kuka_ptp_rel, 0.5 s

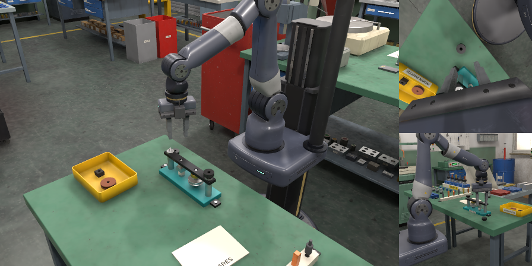R joints 14 16 99 0 65 -77, 415 -84 919, 1 0 -100, -90 45 0, 40. Torso joints 397. Base. Camera 999 660 1475, -58 -64 -51, -74 67 1

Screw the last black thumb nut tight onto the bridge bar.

PTP_REL {A1 4.14, A2 5.27, A3 4.24, A4 0.12, A5 -9.40, A6 -27.23}
GRIP(40.8)
